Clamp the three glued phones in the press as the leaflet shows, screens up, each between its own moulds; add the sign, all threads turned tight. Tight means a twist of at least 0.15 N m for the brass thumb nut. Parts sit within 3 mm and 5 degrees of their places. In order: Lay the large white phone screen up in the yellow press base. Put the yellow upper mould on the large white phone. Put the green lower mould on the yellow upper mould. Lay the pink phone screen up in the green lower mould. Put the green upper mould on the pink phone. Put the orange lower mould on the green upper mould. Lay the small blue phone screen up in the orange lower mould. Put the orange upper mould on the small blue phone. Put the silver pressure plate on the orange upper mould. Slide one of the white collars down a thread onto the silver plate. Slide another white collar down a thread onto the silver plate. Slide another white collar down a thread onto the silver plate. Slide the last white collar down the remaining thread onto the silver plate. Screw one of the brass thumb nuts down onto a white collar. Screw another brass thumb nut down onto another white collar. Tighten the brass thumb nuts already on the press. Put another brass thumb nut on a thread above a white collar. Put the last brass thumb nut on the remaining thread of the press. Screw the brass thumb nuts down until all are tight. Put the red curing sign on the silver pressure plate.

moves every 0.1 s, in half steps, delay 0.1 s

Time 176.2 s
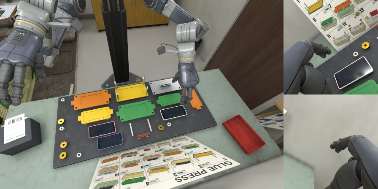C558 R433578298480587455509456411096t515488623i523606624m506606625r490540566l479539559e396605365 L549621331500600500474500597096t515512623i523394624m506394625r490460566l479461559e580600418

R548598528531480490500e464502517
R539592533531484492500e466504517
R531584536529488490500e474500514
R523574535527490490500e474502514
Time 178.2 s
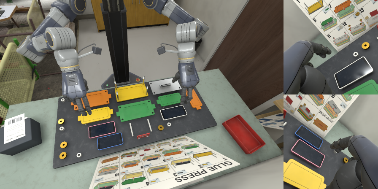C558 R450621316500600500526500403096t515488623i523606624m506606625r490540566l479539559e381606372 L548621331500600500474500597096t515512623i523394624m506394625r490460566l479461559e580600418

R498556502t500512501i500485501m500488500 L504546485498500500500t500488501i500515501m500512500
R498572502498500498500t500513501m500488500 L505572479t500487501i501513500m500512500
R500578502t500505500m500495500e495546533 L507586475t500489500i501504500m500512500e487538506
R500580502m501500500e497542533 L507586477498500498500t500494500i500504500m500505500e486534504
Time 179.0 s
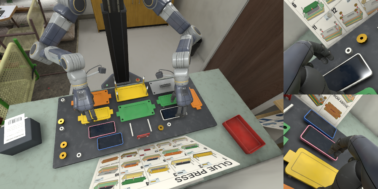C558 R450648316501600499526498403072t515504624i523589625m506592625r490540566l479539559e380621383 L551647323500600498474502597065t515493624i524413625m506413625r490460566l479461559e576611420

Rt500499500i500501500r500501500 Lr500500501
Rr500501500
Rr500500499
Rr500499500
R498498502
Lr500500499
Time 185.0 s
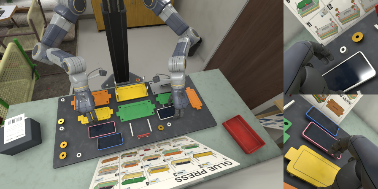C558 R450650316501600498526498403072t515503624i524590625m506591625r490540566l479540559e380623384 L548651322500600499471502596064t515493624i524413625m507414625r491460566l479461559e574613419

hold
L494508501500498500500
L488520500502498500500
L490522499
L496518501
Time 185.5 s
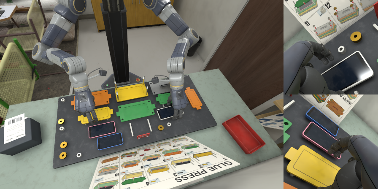C558 R450650316501600498526498403072t515503624i524590625m506591625r490540566l479540559e380623384 L547654322500600499470501595064t515493624i524413625m507414625r491460566l479461559e573614419

L500510502
hold
hold
hold
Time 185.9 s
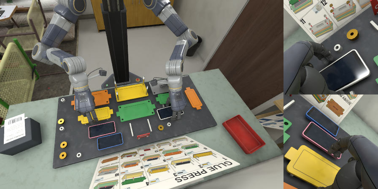C558 R450650316501600498526498403072t515503624i524590625m506591625r490540566l479540559e380623384 L547656322501600499470501595064t515493624i524413625m507414625r491460566l479461559e572616419

L500500502t500495500i500505500m500504500
L500502502t500494500m500505500
Lt500499500i500505500m500505500
Li500501500m500505500
Lt500496500i500502500m500501500
Lt500489500i500503500m500502500r500500498l500500499
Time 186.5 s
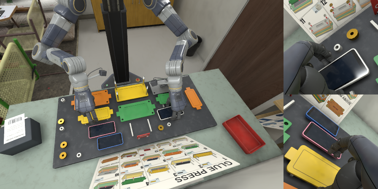C558 R450650316501600498526498403072t515503624i524590625m506591625r490540566l479540559e380623384 L547657322501600499470501595058t515492624i524418625m507419625r491460566l479461559e572616419

Lt501485499i499506500m500503499r500500497l501500497
L500496502t501487499m500504499
L498484502i499507500m499506499r500500497l501499497
L496466503r500500497
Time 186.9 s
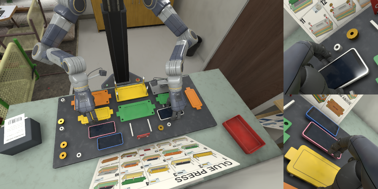C558 R450650316501600498526498403072t515503624i524590625m506591625r490540566l479540559e380623384 L547656322501600500470501595055t515489624i524418625m507418625r491460563l479461557e572616419

L480444513l500500498e507476489
L463430523t500488499i500507499m500506499r499500497l500500498e509472489
L446430534e502478486
L431438542500502500500r500499497l500499498e495482480
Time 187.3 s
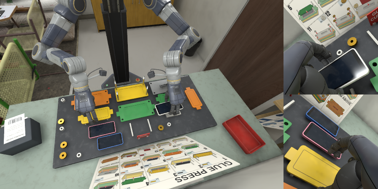C558 R450650316501600498526498403072t515503624i524590625m506591625r490540566l479540559e380623384 L541644325501600499470501595055t515489624i524418625m506418625r490460559l479460554e574612417

L424446545e491484477
L420452546500502500500e484484470
L418458548500502500500r499499499l500499499e479486469
L414464550500502500500e473486463
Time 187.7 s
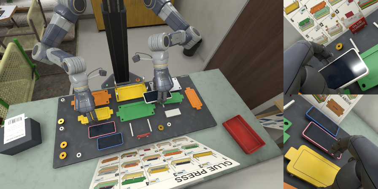C558 R450651316501600498526498403072t515503624i524590625m506591625r490540566l479540559e380623384 L524633335501600498472502596055t515489624i524419625m506418625r490459557l479459552e572608413

L412474551e468490462
L412484551r500498499l500500499e462494461
L414498550500502500500e455502464
L420516548e456510472
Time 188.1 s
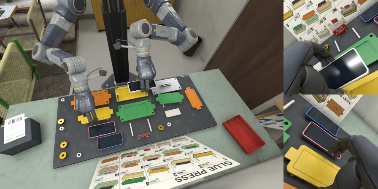C558 R450650316501600498526498403072t515503624i524590625m506591625r490540566l479540559e380623384 L505628345501600498472502596055t515489624i524419625m506418625r490458556l478458551e565606404

L440546537e468524488
L463570523500502502500e483536508
L484582512e497542523
L497580505e504538526
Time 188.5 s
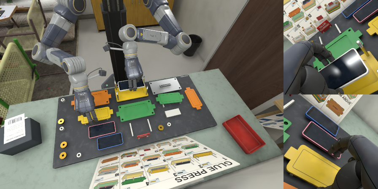C558 R450650316501600498526498403072t515503624i524590625m506591625r490540566l479540559e380623384 L493640352500600498474502596055t515489624i524419625m506418625r490457556l478458551e558611402

L500564502e503528522
L500542502500500500500
L500520502
hold
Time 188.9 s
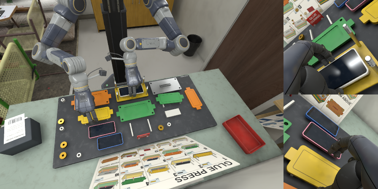C558 R450650316501600498526498403072t515503624i524590625m506591625r490540566l479540559e380623385 L493653352500600498474502597055t515489624i524419625m506418625r490457556l478458551e558617406

hold
L503498504
hold
L500498502497500496500
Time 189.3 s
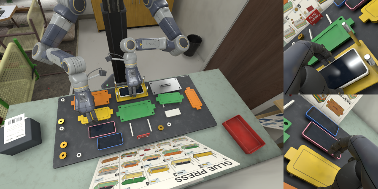C558 R450651316501600498526498403072t515503624i524590625m506591625r490540566l479540559e380623385 L493653352500600498474502597055t515489624i524419625m506418625r490457556l478458551e558618407

L500498500497500490500
L500500500494500489500
L498500500494502489500
L500500500497502490500
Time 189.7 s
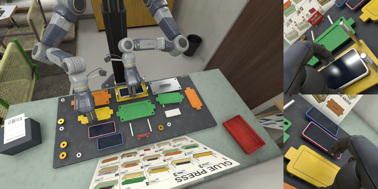C558 R450651316501600498526498403072t515503624i524590625m506591625r490540566l479540559e380623385 L493653352507600495474507596055t515489624i524419625m506418625r490457556l478458551e557617405

L500498500497500494500
hold
L499500504
L497500506
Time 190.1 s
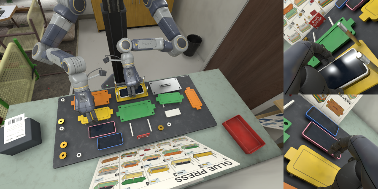C558 R450650316501600498526498403072t515503624i524590625m506591625r490540566l479540559e380623385 L493653351511599493475509596055t515489624i524419625m506418625r490457556l478458551e556616404

hold
L499500504502500500500
L498500502506500501500
L500502500508500503500
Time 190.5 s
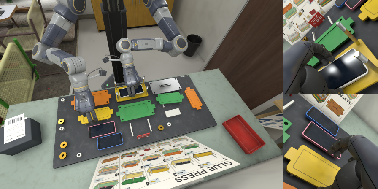C558 R450650316501600498526498403072t515503624i524590625m506591625r490540566l479540559e380623385 L493654352511599495475508596055t515489624i524418625m506418625r490457556l478458551e555616404

L500500500506500503500
L500500500
hold
Lt502488499
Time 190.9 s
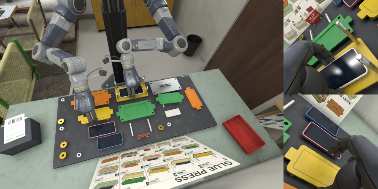C558 R450650316501600498526498403072t515503624i524590625m506591625r490540566l479540559e380623385 L493654352509600499475503597055t514489624i524419625m506418625r490457556l478458551e555617404

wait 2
L500498502t501494500i499503500m500503500
Lt499500500i500500501m500499500
Lt500501500i500498500m500498500
L500496502t500503500i500498500m500497500
L500490502t500504500i500496500m500496500
L501486504t500504500i500495500m500496500r500501502l500501501
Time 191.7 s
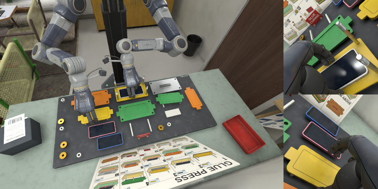C558 R450650316501600498526498403072t515503624i524590625m506591625r490540566l479540559e380623385 L493654352509600499475503597059t514491624i524417625m506416625r490457556l478458551e555616403

Lr500502506l501502505
Lr500501504
Lr500501506l501502504
Lr500501505l500501504
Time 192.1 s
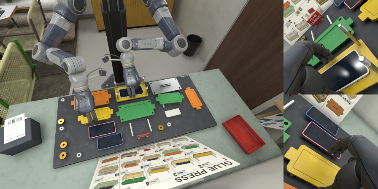C558 R450650316501600498526498403072t515503624i524590625m506591625r490540566l479540559e380623385 L493652352509600499475503597067t514494624i524412626m506413625r490459560l478460555e555616403

L502500502500500502500
L502502500499500506500l500499503
L502506500499500510500r500500501e514504512
L504506501499500510500
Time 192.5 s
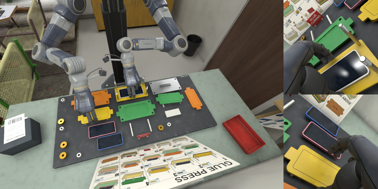C558 R450650316501600498526498403072t515503624i524590625m506591625r490540566l479540559e380623385 L493652351507600499475503597067t514494624i524412626m506413625r490460565l478461559e555617404

L502506502499500508500
hold
L502500502500500502500
hold
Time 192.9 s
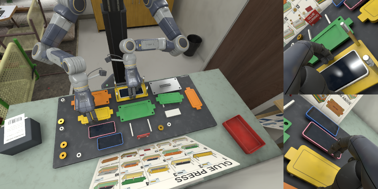C558 R450650316501600498526498403072t515503624i524590625m506591625r490540566l479540559e380623385 L493654351501600498474502597067t514494624i524412625m506413625r490460566l478461560e558618406

hold
Lt501496500i500504500m500504500
Lt501495500m500505500
Lt500495500i500505500m500505500
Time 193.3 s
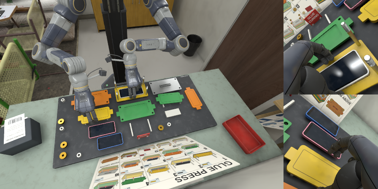C558 R450650316501600498526498403072t515503624i524590625m506591625r490540566l479540559e380623385 L493654351501600499475502597063t515493624i524414625m506415625r490460566l478461560e558618407

Lt500495500i500505500m500505500
Lt500496500i500505500m500505500
Lt500501500i500505500m500505500
Li500505500m500505500
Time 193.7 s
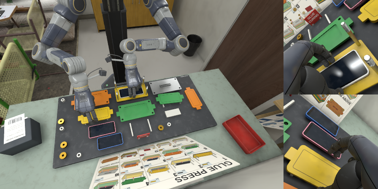C558 R450650316501600498526498403072t515503624i524590625m506591625r490540566l479540559e380623385 L493654351501600499475502597053t515488624i524420626m506421626r490460566l478461560e558618407

Lt500501500i500505500m500500499
Li500505500m500499500
Li500506500
hold
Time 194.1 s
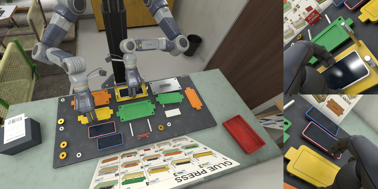C558 R450650316501600498526498403072t515503624i524590625m506591625r490540566l479540559e380623385 L493654351501600498474502597052t515490624i524425626m506422625r490460566l478461560e558618407

Li500506500
Lt500496500i500502500m500502500
Lt500492500i500504499m500504499r500500498l501500498
Lt501490500i499505499m500504499r500500497
Lr500500497l501500497
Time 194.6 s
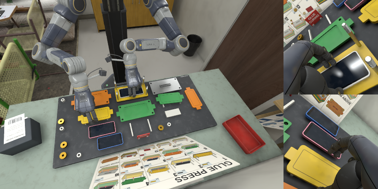C558 R450650316501600498526498403072t515503624i524590625m506591625r490540566l479540559e380623385 L493654351501600498474502597045t515486624i524427626m506424625r490460565l479461559e558618407

Lr500500497
Lr500500497l501500498
Lr500500497l500500498
L500502502
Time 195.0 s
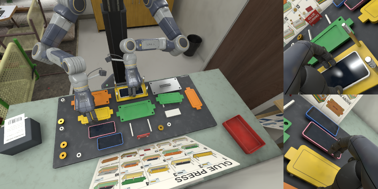C558 R450650316501600498526498403072t515503624i524590625m506591625r490540566l479540559e380623385 L493653351501600499474502597043t515484625i524427626m506425625r490460561l479460555e558618406

Lr500499497l500500498
hold
L501502504r500499498l500499498
L501502506
L501502504500502500500r499499498l500499498
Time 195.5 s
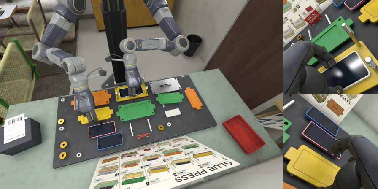C558 R450650316501600498526498403072t515503624i524590625m506591625r490540566l479540559e380623385 L493653351501600499474502597043t515484625i523427626m506425625r490459558l479460553e558618406

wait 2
L500502502t500496499i500505499r500499500l500499499
L500500502t500499499i500500499m500498500r500500501l500500501
Lt500505500i500492500m500492501r500501506l501501504
Lt500509500i500486500m500488501r500503506l500501505
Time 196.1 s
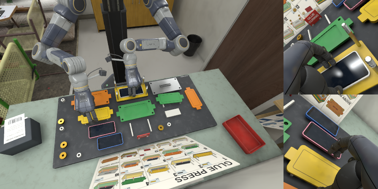C558 R450650316501600498526498403072t515503624i524590625m506591625r490540566l479540559e380623385 L493654351501600499475501597044t515484624i523427625m506424625r490458557l478459552e558618407

L500494502t500510500i500486500r500501507l500501504
L500488502t500509500i500493500
L500488502t500504500r500499503l501500502
Lt500501500r500500502
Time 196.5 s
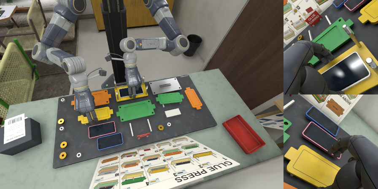C558 R450650316501600498526498403072t515503624i524590625m506591625r490540566l479540559e380623385 L493652351501600499475501597067t515495624i524412626m506413626r490460565l478460557e558617406

Lt500499500l500500502
Ll500500501
L500502502
L501508504l501501501
L501512506
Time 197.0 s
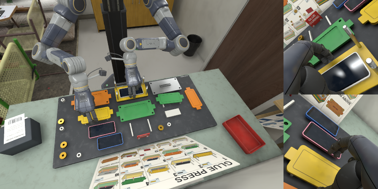C558 R450650316501600498526498403072t515503624i524590625m506591625r490540566l479540559e380623385 L493652351501600499475501597067t515495624i524412626m506413626r490460566l478460559e558617406

L501508504
hold
L500500502
hold
Lt500495500i500502500m500504500
Li500503500m500505500
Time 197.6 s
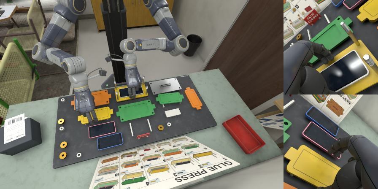C558 R450650316501600498526498403072t515503624i524590625m506591625r490540566l479540559e380623385 L493654352501600499475501597067t515495624i524412626m506413626r490460566l479461560e558618407

Lt500495500m500505500
Lt500495500i500503500m500505500
Li500503500m500506500
Lt500501500i500504500m500506500
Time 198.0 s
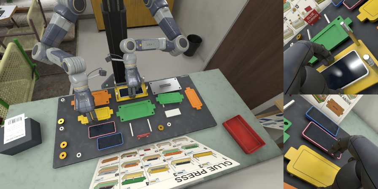C558 R450650316501600498526498403072t515503624i524590625m506591625r490540566l479540559e380623385 L493654352501600499475501597057t515489624i523416626m506418626r490460566l479461560e558618407

Li500504499m500501499
Li500504499
L501500504i500505500
Li500504500
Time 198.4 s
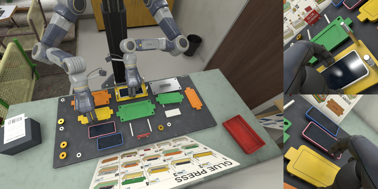C558 R450650316501600498526498403072t515503624i524590625m506591625r490540566l479540559e380623385 L493654352501600499475501597054t515490624i523421625m506421625r490460566l479461560e558618407

Li500505500
Li500505500
hold
Li500505500
Lt500497500i500501500
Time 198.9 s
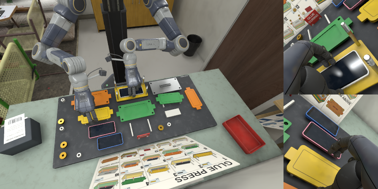C558 R450650316501600498526498403072t515503624i524590625m506591625r490540566l479540559e380623385 L493654352501600498475502597051t515490624i524426626m506421625r490460566l479461560e558618407

Lt500493500i500503500m500502500r500500498l500500499
Lt501490499i500504499m500504499r500500497l501500497
Lr500500497
Lm500502500r500500497l501499497
Lr500500497
Lt500496500r500500497l500500498
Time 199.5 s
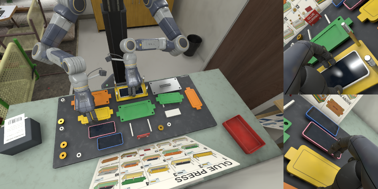C558 R450650316501600498526498403072t515503624i524590625m506591625r490540566l479540559e380623385 L493654352501600499475502597044t515483624i524426625m506423624r490460563l479461556e558618407

Lr500500497l500500498
Ll500500498
Lr500499497l500499498
L502502502
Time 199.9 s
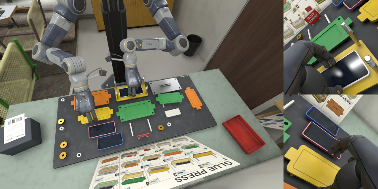C558 R450650316501600498526498403072t515503624i524590625m506591625r490540566l479540559e380623385 L493654352501600499475501597044t515483624i524426625m506423625r490460559l479460553e558618407

L502502500
L502502502r500499499l500499499
L501502504
hold
L500502502r499499499l500499499
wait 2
Lt500497500i499502500m500500499l500501501
L500500502t500503500i500496500m500495500r501501502l501502503
Lt500508500i500489500m500490500r500502507l501502506
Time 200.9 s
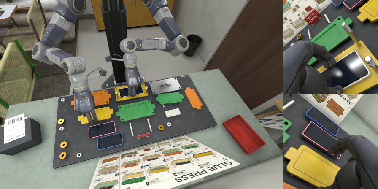C558 R450650316501600498526498403072t515503624i524590625m506591625r490540566l479540559e380623385 L493654352501600499475501597044t515484624i524426625m506424625r490458556l478458551e558618407

L502500502t500511500i500486500m500490501r500501505l501502507
L502494502t500511500
L500486502i500496500r500500502
Lt500501500m500499500l500500501
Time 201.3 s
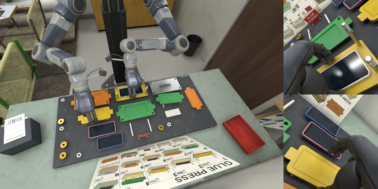C558 R450651316501600498526498403072t515503624i524590625m506591625r490540566l479540559e380623385 L493653352501600499475501597065t515493624i524413625m506413625r490459562l479461558e558618407

Lr500500502
Lr500500502
Lr500500502
R500500502
R500512502
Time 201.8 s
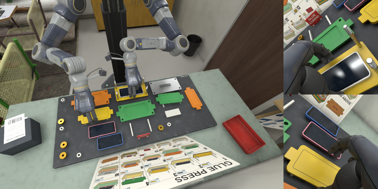C558 R450650316501600498526498403072t515503624i524590625m506591625r490540566l479540559e380623385 L493652352501600499475501597067t515495624i524412625m506412625r490460565l478461559e558618407

R502524502
R504528501500498502500
R502524502
R502514502
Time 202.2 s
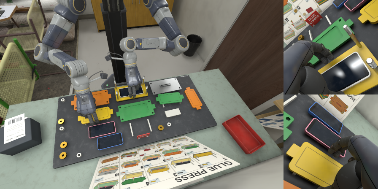C558 R450656315500600499527499404072t515503624i524590625m506591625r490540566l479540559e381625386 L493652352501600499475501597067t515495624i524412625m506412625r490460566l478461559e558618407

hold
hold
hold
R500500502t500505500i500495500m500495500 L506470501t500501500i500498500m500498500e505484491
L514442500e510472486
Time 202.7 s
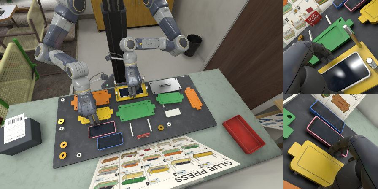C558 R450657315500600499527499404072t515503624i524590625m506591625r490540566l479540559e381626386 L493652352501600499475501597067t515495624i524412625m506412625r490460566l478461559e558618407

R500500502t500505500i500495500m500495500 L538432499e526470498
Rt500499500i500499500m500495500 L564436497e543474516
Rt500501500m500499500 L584448494e553480533
Rt500506500i500497500m500498500r500501499l500500499 L594464493e557488547
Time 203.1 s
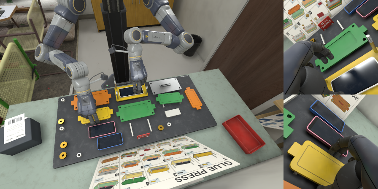C558 R450657315500600499527499404065t515506624i524586625m506586625r490540566l479540559e381626387 L501639351501600499475502597069t515495624i524410625m506411625r490460566l478461559e564612407

Rt500513500i500495500m500497499r500500497l500500497 L598478492500498500500e558494556
R500496502t501515499i500493500m500495499 L600486492e553498561
R500484502m500494499r500500497l501500497 L600494492e545502564
R500466502i499492500m500493499r500500497 L602500492e537504563
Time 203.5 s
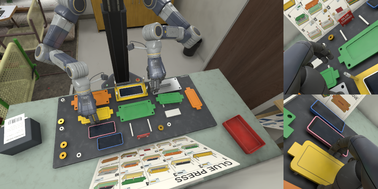C558 R450657315500600499527499404063t515508624i524586625m506586625r490540564l479540557e381626386 L522633349500600499475501597070t515495624i524410625m506411625r490460566l478461559e576610419

R503440506r500500497l501501498 L600506492e533506564
R510418511r500500497l500500498 L598512492e524508559
R525412523r500500497l500500498 L592518493e517510552
R541414537 L580524495e510514545
